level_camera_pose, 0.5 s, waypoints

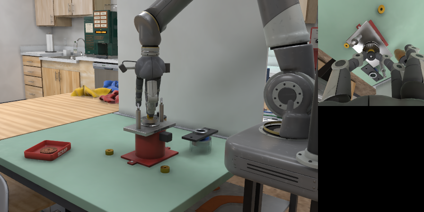R -27 245 1063, 0 100 0, -15 0 99, 19, tips 0 -22 176, 30 100 174, 0 20 178, -30 96 176. Camera 415, 0 22 98, 100 -1 0
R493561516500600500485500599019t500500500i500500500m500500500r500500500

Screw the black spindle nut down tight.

R494561516500600500518500598028t500494500i500505497m500506501r500505497
